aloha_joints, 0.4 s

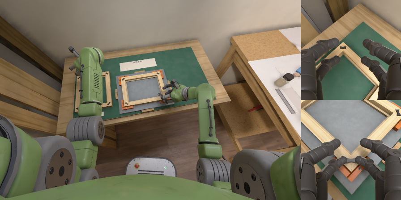R joints 2 -39 73 62 68 -89 50, 498 -53 68, 36 63 -69, 86 -50 0, 33, tips 18 -25 147, 18 24 146, -18 15 147, -18 -15 147. L joints 10 -14 77 38 120 83 -63, 605 427 144, 38 63 -68, 85 -53 -1, 40, tips 18 28 147, 18 -28 147, -18 -28 147, -18 28 147. Torso joints 790. Base. Head 3 62. Camera 97 4 738, 47 2 -88, 5 -100 0
[0.167, -0.238, 1.343, 0.668, 2.093, 1.455, -1.097, 0.31, 0.018, 0.028, 0.147, 0.018, -0.028, 0.147, -0.018, -0.028, 0.147, -0.018, 0.028, 0.147, 0.039, -0.681, 1.271, 1.084, 1.181, -1.546, 0.878, 0.26, 0.018, -0.025, 0.147, 0.018, 0.024, 0.146, -0.018, 0.015, 0.147, -0.018, -0.015, 0.147, 0.790, 0.000, 0.000, 0.000, 0.053, 1.081]

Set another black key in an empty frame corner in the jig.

[0.167, -0.238, 1.343, 0.668, 2.093, 1.455, -1.097, 0.31, 0.018, 0.028, 0.147, 0.018, -0.028, 0.147, -0.018, -0.028, 0.147, -0.018, 0.027, 0.147, 0.039, -0.681, 1.271, 1.084, 1.181, -1.546, 0.878, 0.28, 0.018, -0.027, 0.147, 0.018, 0.026, 0.146, -0.018, 0.016, 0.147, -0.018, -0.017, 0.147, 0.790, 0.000, 0.000, 0.000, 0.052, 1.081]
